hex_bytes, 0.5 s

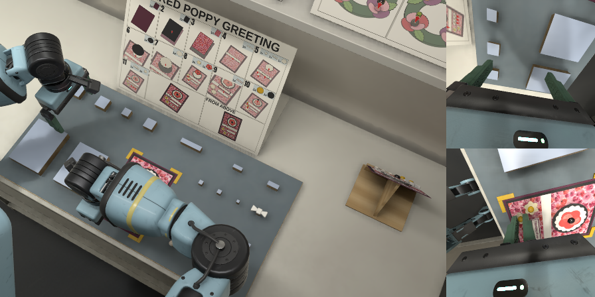R -257 1078 341, 0 100 0, 47 0 88, 10. L -353 1007 569, 0 100 0, -48 0 -88, 110. Base. Camera 1107, 0 91 42, 100 0 0

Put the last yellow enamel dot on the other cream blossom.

7FF802833800800800ECD800800800800800800000800800800
